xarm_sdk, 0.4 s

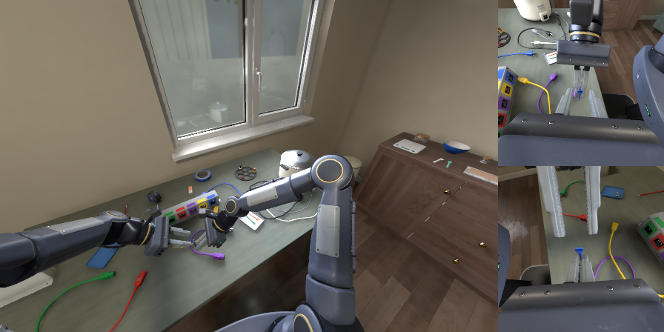R 421 41 163, 0 71 -71, 100 -1 0, 4. L 420 73 227, 0 -74 -68, -100 0 0, 31. Base. Camera 55 -29 772, 76 -27 -60, -33 -94 0
right.set_servo_cartesian([420.6, 41.3, 163.0, -179.8, -44.9, 89.6])
right.set_gripper_position(28)
left.set_servo_cartesian([419.6, 72.7, 227.5, -179.8, -47.5, -90.4])
left.set_gripper_position(238)
base.move(0.0, 0.0, 0.0)

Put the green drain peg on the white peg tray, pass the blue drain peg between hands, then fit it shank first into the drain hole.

right.set_servo_cartesian([421.4, 40.1, 163.4, -179.9, -44.9, 89.5])
right.set_gripper_position(1)
left.set_servo_cartesian([420.0, 72.1, 227.9, -179.8, -47.5, -90.4])
base.move(0.0, 0.1, 0.0)
